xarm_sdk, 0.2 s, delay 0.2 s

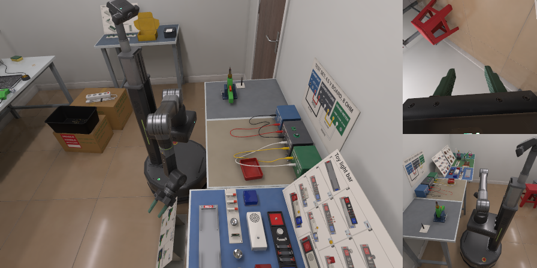R 111 -607 554, -42 -76 -49, 69 8 -72, 55. Base. Camera 562 -1129 1699, -21 70 -68, 97 23 -6
arm.set_servo_cartesian([110.7, -606.7, 553.8, -124.5, 29.5, 132.2])
arm.set_gripper_position(421)
base.move(0.0, 0.0, 0.0)

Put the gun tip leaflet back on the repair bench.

arm.set_servo_cartesian([147.7, -574.4, 444.1, -135.2, 35.4, 131.6])
base.move(0.1, 0.0, 0.0)
